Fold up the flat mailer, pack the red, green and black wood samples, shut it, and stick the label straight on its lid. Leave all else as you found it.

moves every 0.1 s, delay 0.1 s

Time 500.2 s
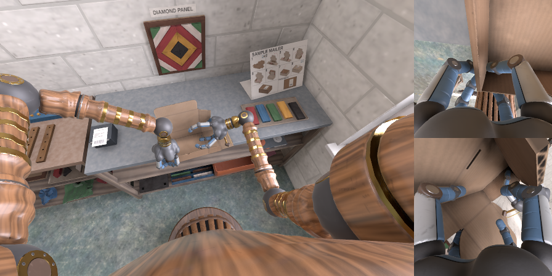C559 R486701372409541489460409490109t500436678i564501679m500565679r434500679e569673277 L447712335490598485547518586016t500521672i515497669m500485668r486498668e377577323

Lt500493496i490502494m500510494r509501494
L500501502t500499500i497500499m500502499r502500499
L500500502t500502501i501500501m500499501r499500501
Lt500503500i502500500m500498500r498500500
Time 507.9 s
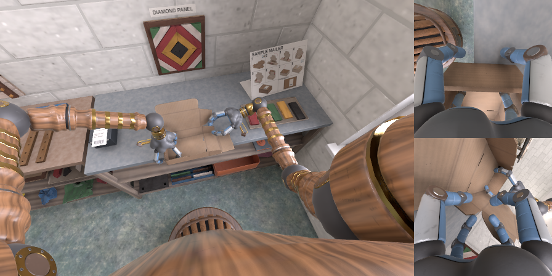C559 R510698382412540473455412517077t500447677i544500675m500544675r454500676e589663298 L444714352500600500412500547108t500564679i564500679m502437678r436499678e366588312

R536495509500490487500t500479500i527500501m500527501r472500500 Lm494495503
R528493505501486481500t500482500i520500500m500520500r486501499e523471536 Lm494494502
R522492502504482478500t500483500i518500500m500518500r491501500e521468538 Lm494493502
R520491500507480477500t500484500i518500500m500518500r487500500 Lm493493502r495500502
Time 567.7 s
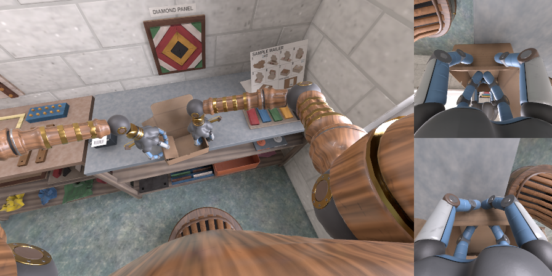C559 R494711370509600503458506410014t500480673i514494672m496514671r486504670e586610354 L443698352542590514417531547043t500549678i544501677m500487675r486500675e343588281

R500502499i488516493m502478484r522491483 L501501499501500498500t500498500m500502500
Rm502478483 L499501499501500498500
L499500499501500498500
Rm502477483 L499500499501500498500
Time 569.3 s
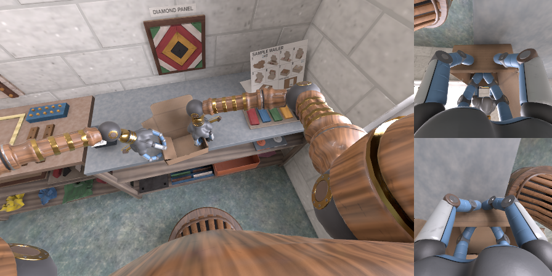C559 R494712371510599503458507409012t500481672i514495671m497513670r487503669e586610355 L441699351552584518421539548041t500546677i542500677m499486676r486499676e339594271

Rt501511493r521494483 L508504502491500526500t500498499i497500499m501506497r506501497
Rt501511493i490514495 L509506502491500528500t500495499i494500498m501509496r509501496
Rt501511493 L508508502492500525500t500494499i493500498m501509496r509500496
Rt501511493 L505510501493500521500t500495499i493500499m500509496r509499496
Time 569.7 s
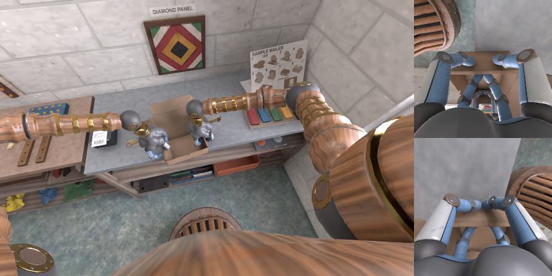C559 R494712370509600503458507409012t500481672i514495671m497513670r487503669e585610354 L442702352520598506412515544033t500543677i537500675m500490675r489501675e350582295

Rt501511493m501475479 L503511501495500517500t500495499i493500498m499511495r510498495
Rt501511494i490513495r521495484 L503512500496500514500t500495499i493500498m499512494r512498495
Rt501510494 L502509500498500509500t500495499i492499498m499513494r512498494
Rt501510494m501475479 Lt500495499i492498498m498514493r514497493
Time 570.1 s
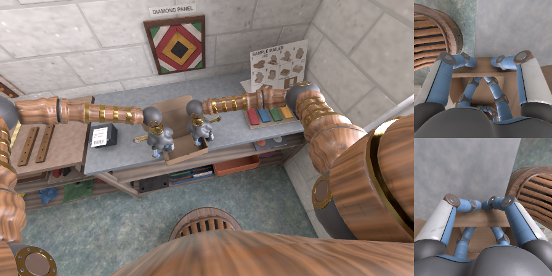C559 R494712370510599503458507409012t500482672i514495671m497513670r487503669e585610354 L443706352497600499410498544025t500537676i533502674m503493675r493503675e365581312

R500499499500500500500t501510493m501474479 L500499499500500500500i492497497
Rt501510494 Lm497513492
Rt501512492i483510489m503481487r518497488
Rt501511493i488512493m502476481r520496485
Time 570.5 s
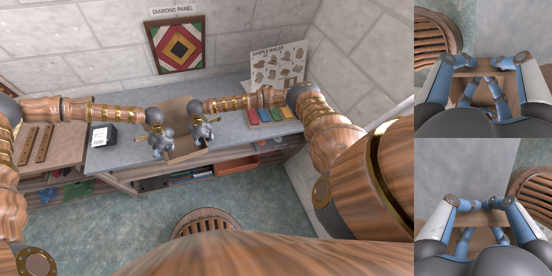C559 R494711370509600503458506409012t500482672i514495671m497513670r487503669e586610354 L443706352496600499410497544024t500537676i533502675m503493676r493503676e366581313

Rt501512492i484510489m503481487r518497488 Li492496497
Rr517497488 Lt500496498r512497492
R501500499t501506496i490509494m503488493r511497494 L501504499499500502500t500501500i499496500m497507496r506497496
R501501499501500499500t501504498i493508496m503491495r508497496 L501509499498500505500t500503501i502496501m497504498r503497498
R501502500t501504497 L501512499498500507500t500504502i504496502m497501500r501496500
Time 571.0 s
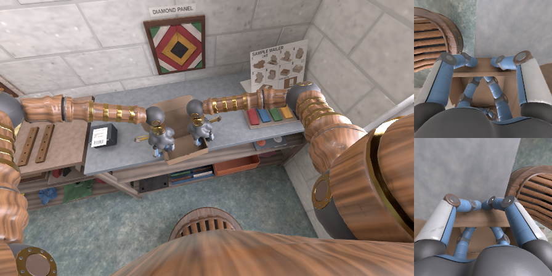C559 R494711370509600503458507409012t500482672i513495671m497514670r487503670e586610354 L443706352494600498410496544025t500538676i533502675m503493676r492504676e367581314

Rt501506496i491508495m503488493r510497494 L501512499498500507500t500504501i504496501m498500500r500496500
Rt501508495i490509494m501480485r514497491 L500508499t500503501i504499501m498500500r500497500
Rt501510493i486509491m501477482r517497488 L500504499t500493501i497500502m499482502r482498502
Rt501511493i485509490m501475480r519497487 L500501499500500501500i495500502m499476501r477498501
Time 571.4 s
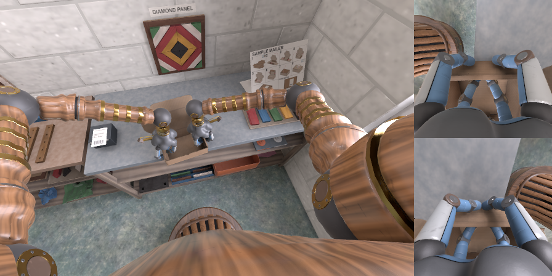C559 R493711370510599503458507409012t500482672i513495671m497514670r487503670e585610354 L443710352487599495411490544033t500542678i538500677m501489678r489501677e373583318

Ri486509492m502476482r520496485 Lm500477501r479499501
Rt501510494i487509492 Lt500497500i498500500m500483500
Rt501510494 Lt500497500m501489500r496500501
Rm501476481r520496484 Li498500499m501494500
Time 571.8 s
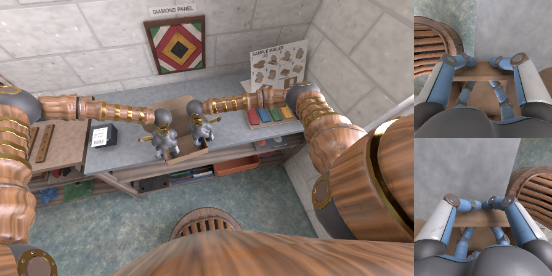C559 R494711370510599503458507409012t500482672i513495671m498513670r487503670e586610354 L443710352486599495411489544052t500535679i535500679m500464678r466500678e374583319

R501501499 Lt500497499m500502500
Rt501510494 L500500499t500498499i499500500m500503501r500501500
Rt501510494i487510493r521496484 L499500498500500501500m500504501
Rt501510494 L498501498m500504500
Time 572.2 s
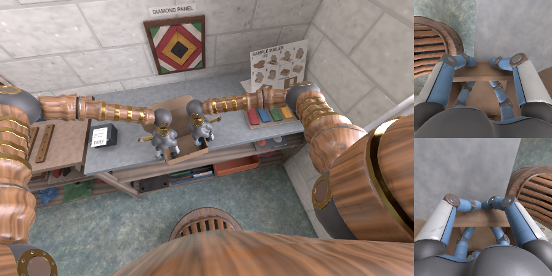C559 R494711370509599503458507409012t500482672i513495671m498513670r487503669e586610354 L443710352486599495411489544053t500535679i534500679m500462679r466499679e374583318

Rt501510494i488510493 L498501498500500499500i499500500m500501500r501500500
Rt501510494 L498500499501500498500t500490496i486500494m500514494r514500494
Rt501510494r521496483 L498500499501500497500t500487494i481500491m500518491r519500491
Rt501510494 L498500498501500497500t500491496i487500494m500513494r513500494
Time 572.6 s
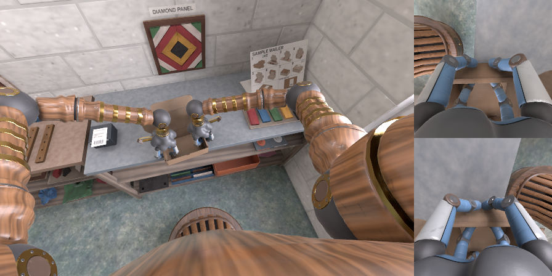C559 R494711370510599503458507409012t500482672i513495671m498513670r487503669e586610354 L442711352487599496411490544039t500530677i528500677m500471676r473500676e373584317

Rm502477482r522496483 L499499498501500497500t500493497i491500496m500505499r506500498
L500499499501500496500t500494498i491500497m501502501r504501500
L499499499502500495500t500493497i491499496m502503499r505502498
Rr522496482 L498499498502500495500t500492497i489499495m502505498r507502497
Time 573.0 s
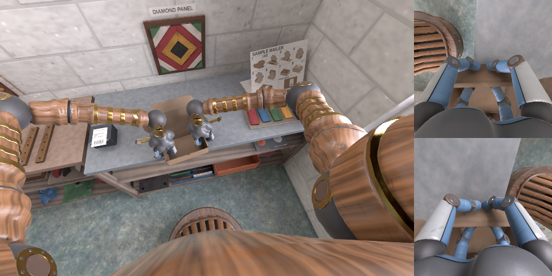C559 R494711370510599503458507409012t500482672i513495671m498513670r487503669e586610354 L441711351493600497410495544027t500524675i522501675m499478674r480499674e369584314

Rm501476481 L499500499501500496500t500491496i489499495m502508497r509503496
L499500499501500497500i488499494m502509496r510503495
Rt501509495i489510494 L499500499502500496500t500492496i488499494m502510495r511503494e492499493
L498500499502500495500t500491495i488499493m502511494r512504493
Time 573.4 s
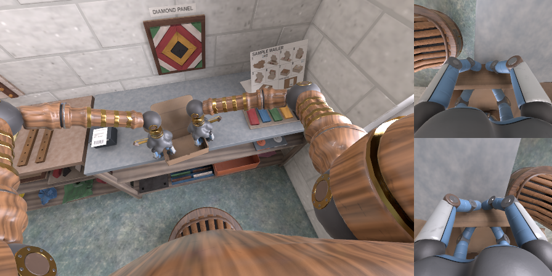C559 R494712370510599503458507409012t500482672i513495671m498513670r487503669e586610354 L441711351499600500410500544024t500522675i519501674m499479674r480499674e364585310

L499500499501500496500t500491495i487498493m502512494r513504493
Rm501476480r523496481 L499500498501500497500t500490495i487498493m502513493r514504492
L500500498501500498500t500490495i486498493r515504492
L500499499501500498500t500490494i486498492m503514492r516504491
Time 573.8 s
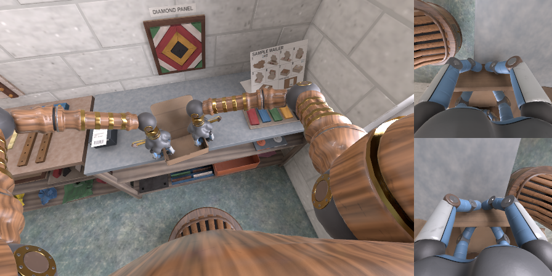C559 R494712370510599503458507409012t500482673i514495671m498513670r487503669e586610354 L441711351505600502410504544021t500520674i517501673m499479674r481499674e361585307

Rt500510494i487510493m502481487r524496480 L500500499501500498500t500490494i485498491m503515491r517505490
Rt501509494i489510494m502477481r523496480 L500500499501500498500t500489494i485497491r518505490
Rt500510494i487510493m502481487r524496479 Lt500488493i484497490m503516490r519505488
Rt500509495i489510494m502477482r523496480 L500500499500500499500t500490494i485497491m503514492r517505490
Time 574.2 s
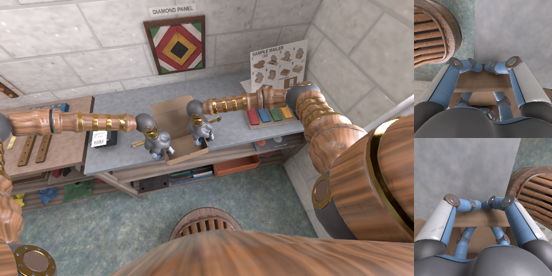C559 R494712370510599503458507409012t500482672i514495671m498513670r487503669e586610354 L441711351508600503410506544019t500519674i517501673m499480674r481499674e359585305

Rm502476481
Li486496491
Rr524496480 L501500499500500501500
L501500499499500503500
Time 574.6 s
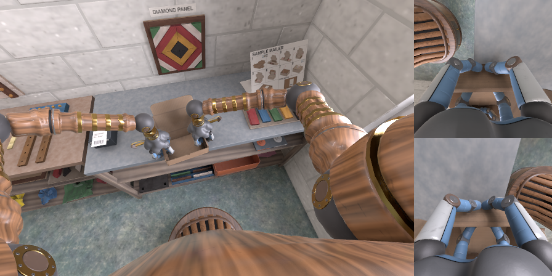C559 R494712370510599503458507409012t500481673i514495671m498513670r488503669e586610354 L441712351508600503410506544019t500519674i517501673m499480674r482499674e359586304

Ri487510492m502481486r525496478 L502501499498500506500t500489493i484496490m504516490r519506488
L502502500497500508500t500486492i481496488m504520488r523506485
Ri488509493 L502502500497500508500t500484489i477496484m503523485r526506482
L502503499497500509500t500483489i476496484
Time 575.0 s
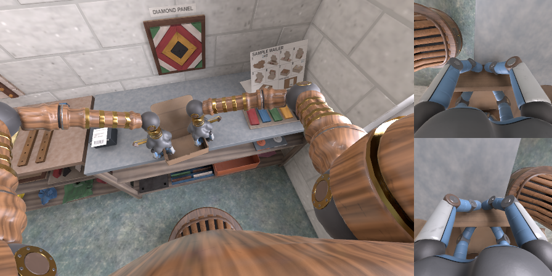C559 R494712370510599503458507409012t500482673i514495671m498513670r488503669e586610354 L441712351499600499410499544016t500518673i516501673m499483672r483500673e363585310

L502502499497500508500t500483489i476496483m504520487r525505482
Lm505517488r523506483
Lm506517489
Rr525496477 L501502499
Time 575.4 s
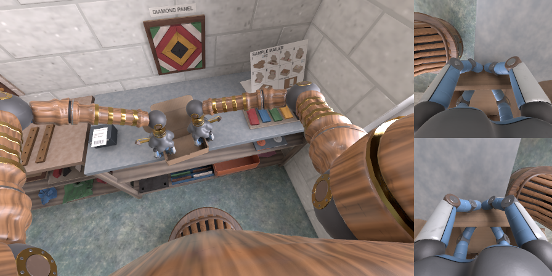C559 R494712370510599503458507409012t500482673i514495671m498513670r488503669e586610354 L440712351491600497410493544013t500518673i515501672m498485671r485499672e369584315

hold
hold
R500502499500501500500t500505497i493504496m501488492r516497487 Lt500489494i485497491m504510494r515504491
R500503499500502500500t500501499i499501499m500498499r503499498 L501501499t500498499i497499499m501502499r503501499
Rt500499500i501500500m500501500r499500500 L501501499500500500500t500501500i501500500m500499500r499500500
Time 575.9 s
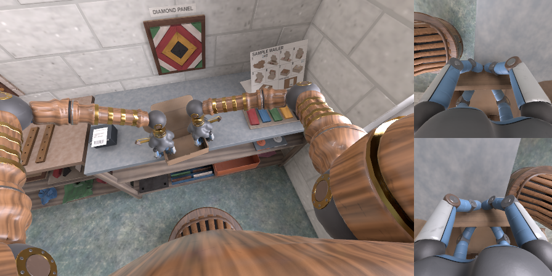C559 R494712371510599503457507410012t500481673i514494671m498513670r488503669e586610354 L441712351491600497410493544013t500518673i515501672m498485671r485499672e369584315

R501502499499500502500t500499500i501501500m500502500r498500500 L501501499501500499500t500501500i501500500m500498500r498500500
R501501499498500504500t500498500i502501500m499502500r498500500 L501500499501501497500t500502500i502499500m500498500r498500500
R501499499498500506500t500497500i503501500m500502500r498500500 L501499499502501494500t500502500i502499500m501497500r497500500
R501498499498500506500t500488503i515503504m500511504r488499505 L500498499502500493500t500511502i512499503m502488504r488501503
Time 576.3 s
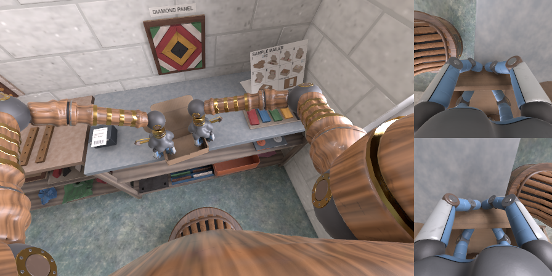C559 R494712370507600502456505410016t500480673i515494671m498516670r485503669e588611353 L441712351493600498410495544017t500520674i517502673m497484671r483499673e368584313

R501497499498500506500t500479505i526505506m502522507r475497508 L499497498502500493500t500522504i524498505m502479506r479501505
R501496499498500507500i527505506m502526507r470496508 L498496498502500494500t500518504i520499505m502478506r481501505
R502496500498500507500t500491503i514503504m502518505r473496506 L499496499503500494500m501486504r487501503
R502495500498500506500i504502502m501507502r481497504 L499495499502500494500i505500501
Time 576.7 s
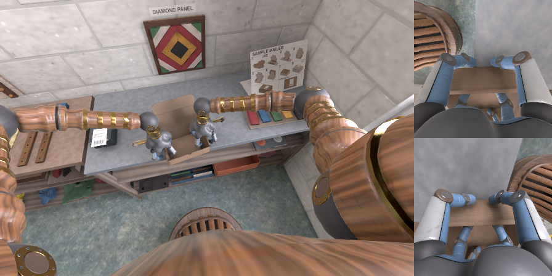C559 R494711370497600499456497410055t500460677i538498677m499535676r463501677e595612350 L441711351503600501410502544055t500539677i537500677m499465677r465500677e361585307

R502495500499500504500r489498503 L499495499501500495500t500501501r497500501e492498492
R501496499r505500500 L500496499m501499501
R500498499500500501500r511501499 Lm501499500
Rr511501498 Lr499500500
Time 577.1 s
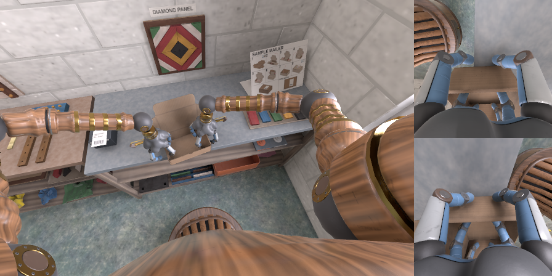C559 R494709371491600497456493410065t500458679i543500679m500543679r446499681e599613348 L441710351510599503411507544064t500542679i542500678m500459679r459500679e358585303

Ri498500500r507501499 Lm500499500
Rr506500499
Rr505500499 L500500499501500500500
R501500498i498501499
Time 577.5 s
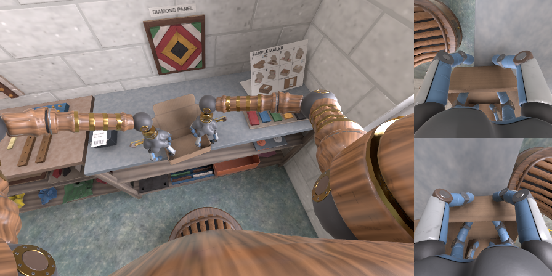C559 R494709370490599497457493410065t500458679i543500679m500542679r456500679e599613347 L441709351510599503411507544065t500542679i542500678m500458679r458500679e357585303

Rr503500499 L500499499
R501500498i498501499
hold
Rr502499499
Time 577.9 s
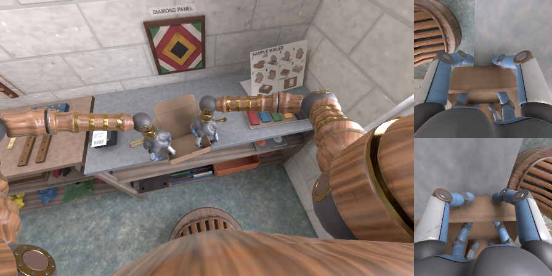C559 R494709370490599497457493410065t500458679i542500679m500542679r458501679e599613347 L440709351510599504411507544065t500542679i542500678m500458679r458500679e357585303

hold
R500500499501499497500t500505500i500501500m500496500r500499500 L501498499500499500500
R498500498502498493500i501500500 L503496498
R497501498503497490500t500505500m500496500 L504493498500498500500
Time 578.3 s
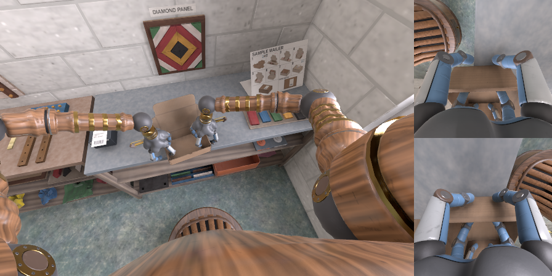C559 R494710370493600498458495410060t500461679i542500679m500540679r459500679e598613348 L441709351510599504410507544065t500542679i542500678m500458679r458500679e357585303

R499502499504498489500t500500499m500496500 L504491498
R500502499504500490500t500506498i492500498m500492498r508500498 L504489498500498499500
R501501499504500491500t500517493i475500490m500477490r524500490 L503486498
R501501500503500492500t500526487i463500481m500465480r537500481 L502484498
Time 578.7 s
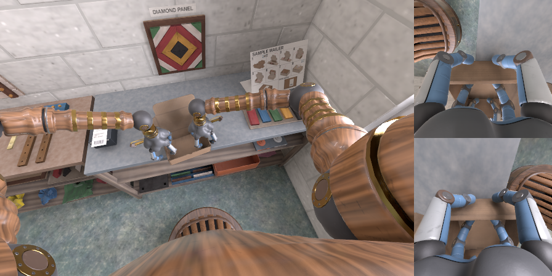C559 R495711370508600503459506409050t500465678i538500678m500535678r463500677e589610353 L443705350510599504409508541065t500542679i542500678m500458679r458500679e357583303

R501501500502500495500t500523486i468500481m501468480r532500481 L502483499500500499500
R502500500t500516492i478500488m500479487r521500488 L501483499501500499500
R503500500i483503492m503485492r514497493 L500483499501500499500e496489498
R504500500i484504492m504485492r514496493 L499485499e496490498
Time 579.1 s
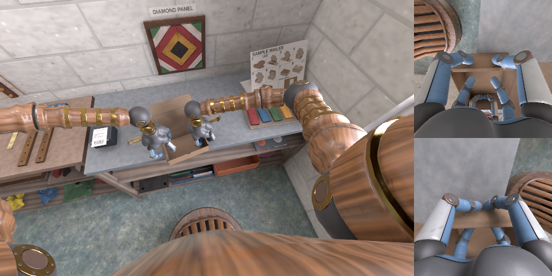C559 R495711370514599505460511409012t500482670i517497668m497513667r486503667e584609355 L443698350511599505409509541065t500542679i542500678m500458679r458500679e355579302

R504499500500500501500i484505490m505484490r514495491 L498489498500500498500e496494496
R503499500499500503500i483505489r515494490 L495493497
R503500500498500505500 L493497496501500499500
R504500500498500506500i484506489r515493490 L493500496501500498500
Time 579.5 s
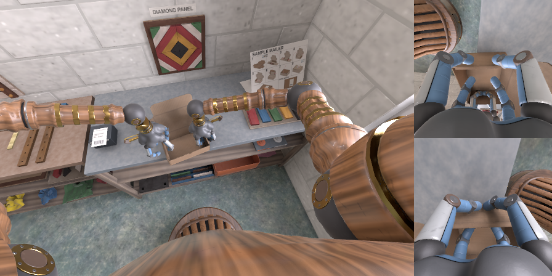C559 R496711371511599504459508409011t500483671i516497669m497513669r486503669e587610354 L441693350514599505409510541065t500542679i542500678m500458679r458500679e352575299

R504499500498500506500m506484489 L493501496
R504499500498500506500r515492490 L493501496500500499500
R503500500498500507500i484506490e514501494 L494501496
R502500500498500506500i484507490 L496503497
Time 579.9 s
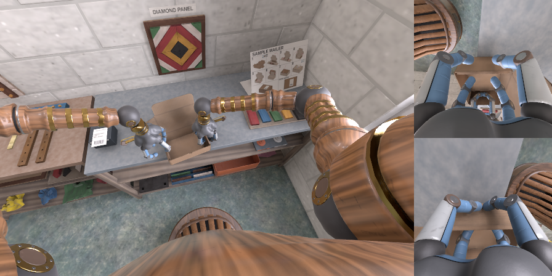C559 R497711371501600500459501409010t500484671i515498669m497513669r486503669e594611351 L438694349516599506410512541065t500542679i542500678m500458679r458500679e349576295

R502499500498500504500m507484489r515492490 L499505499
R501499500499500503500 L500504499
Ri485508490m507483488r515491489
L500500499
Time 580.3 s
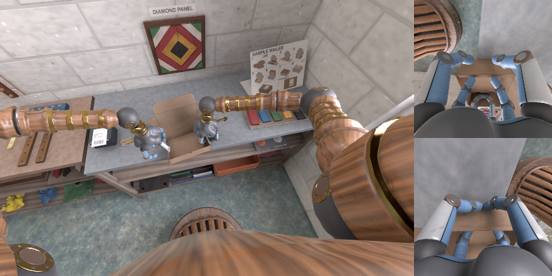C559 R498711371496600498459496409010t500484671i515498669m497513669r486502669e598611349 L437696348516599506410512541065t500542679i542500678m500458679r458500679e349577294

Rm508483488
Rr516490489
Ri484509490
hold
R500498499i484510490m509483488r516489489
hold
Rr516489488
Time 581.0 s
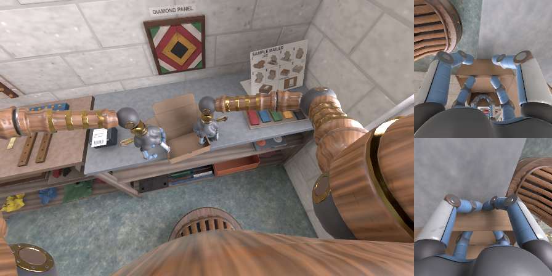C559 R498711371496600498459497409010t500484671i516498669m497513670r486502670e598611349 L437696348516599506410512541065t500542679i542500678m500458679r458500679e349577294

Ri484511489 Lr499500501
Rr516488488
R501499499500500500500m510483487
R500501499501500498500i484512489 L501501499
R500504499502500495500t499511493r516487488 L501503499
R499505499502500494500t499511493 L501505499500500500500
R499506499503500494500i484513489 L500507499
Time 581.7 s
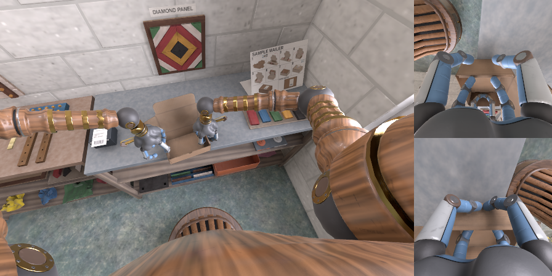C559 R497712371500600500459499409010t500483671i516498669m497513669r486502669e595611351 L437696349516599506410512541065t500542679i542500678m500458679r458500679e348577294

R499508499503500494500m511483488 L500509499r499499501
R499510499502500494500t499512492r515486489 L500511499
R499510499502500494500i483503489m503484489r515498490 L500511499
R500511500502500494500 L499512499
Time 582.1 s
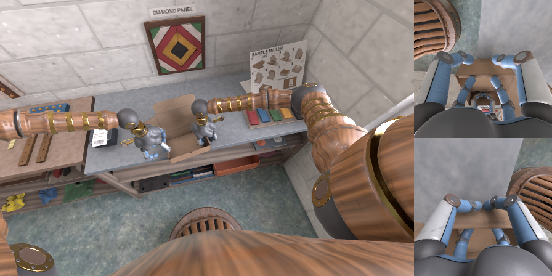C559 R497712373508600503459506409011t500483672i516497669m497513669r486502669e589610354 L437697350517598507410513541064t500542679i542500678m501459678r458501678e348578295

L499510499m499498502r498498502
L499509498m498498502
Lm498498503
hold
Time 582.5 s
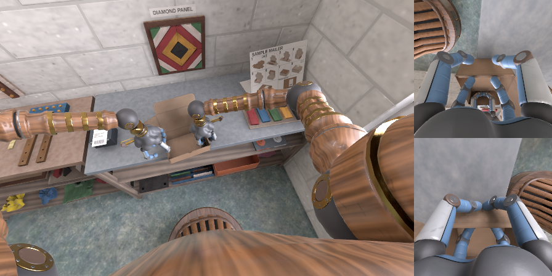C559 R497713373512599505459510409011t500483671i515496669m497513669r486503669e586610356 L437697350518598508410513541065t500542679i542500678m501458678r458500678e348579295

L500509499r498498503
L500509499
Rt500509495i488503493m503487492r512498493
R499509499t500503499i496501498m501495498r504499498
R499507499t500499500i501500500m500501500r499500500
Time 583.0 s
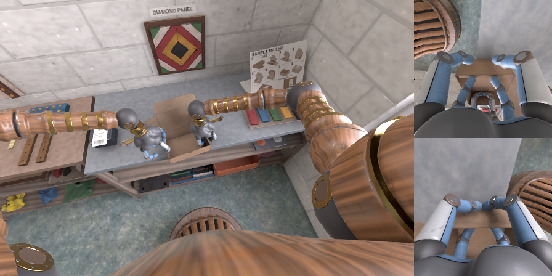C559 R497713373512599505459510409011t500483671i515496669m497514669r486503669e586610356 L437696350518598507410513541065t500542679i542500678m500458679r458500679e348578295

R499505499m500501500 Lr497498502
R499501499t500498500i502501501m500502500r498500500
R499497499499499502500t500498500i503501500m500502500r498500500
R499494499499500504500t500492502i509502503m500509503r492500503 Lm497498502
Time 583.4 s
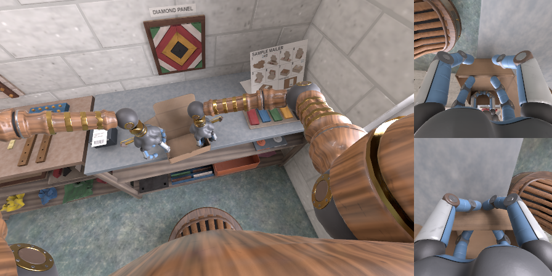C559 R497714372513599505459510409015t500481671i516495669m497515669r484503669e586610355 L437696349518598507410514541065t500542679i542500678m501458679r459500679e348578293

R501494499498500506500t500482505i521504507m502521507r481498507
R502495500497500507500t500478506i526505509m504526509r475497509 Lr496499502
R503495500496500508500t500485504i517503506m503517506r475496507
R503495500496500509500t500495502i507501503r480496505
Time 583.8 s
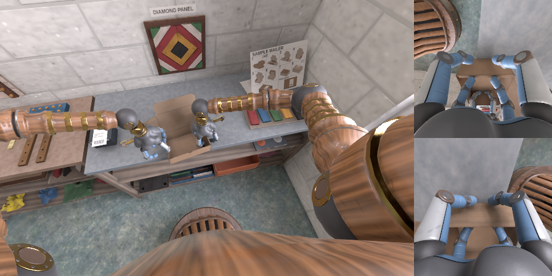C559 R497712372505600502459504409052t500463677i535499676m498534676r466502676e592610353 L437696349518598507410514541065t500542679i542500678m500458679r458500679e348578294

R503495500497500509500i500500501r490497502
R502495501497500508500r503500499
R501497500498500505500m501500500r508501498
R501499500r508501499
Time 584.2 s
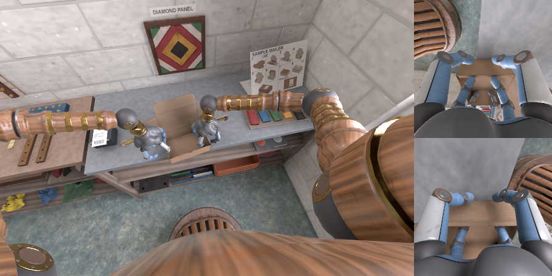C559 R497709372492600497459494409065t500458679i542500679m499543679r450499680e600612348 L437696349518598507410514541065t500542679i542500678m500458679r458500679e348578294

Rm502500500
Ri501500500 L500510499499500502500
Rr503500499
Rm501499500
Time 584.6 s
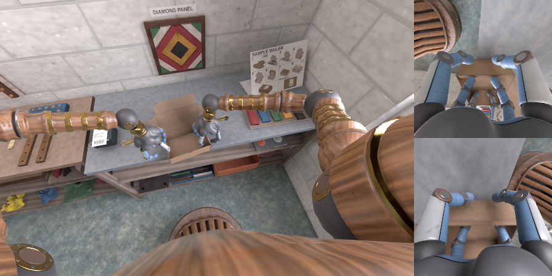C559 R497709372490599496459493409065t500458679i542500679m500543679r456500679e601612348 L437696349518598507410514541065t500542679i542500678m500458679r458500679e348578293

R500500499t500502500i497500500m501500500
R495502498502500496500t500505500i495500500m500501500r501500500
R491503496504500491500i495500500m500501500 L501508498t500503500i503500500m498495502r493499502
R491503497504500489500t500505500i495500500 L501503497t500508500i509500500m498488502r486499502
